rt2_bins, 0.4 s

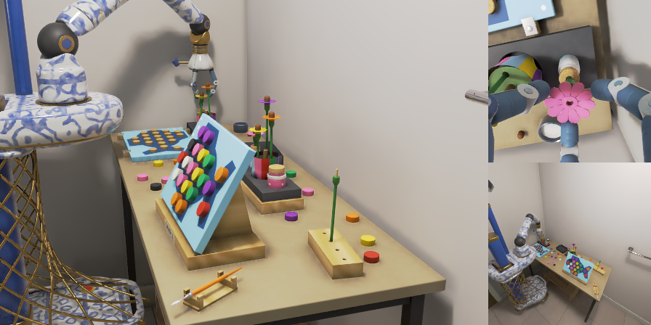R 538 308 139, -1 1 -100, 67 74 1, 42, tips 0 -29 146, 26 15 147, -25 14 146. Base. Camera 99 -1751 535, 27 92 -30, 96 -28 -1

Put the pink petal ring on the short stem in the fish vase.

0 128 128 116 128 128 128 205 128 128 128 128 128 128 128 128 128 128 128 128
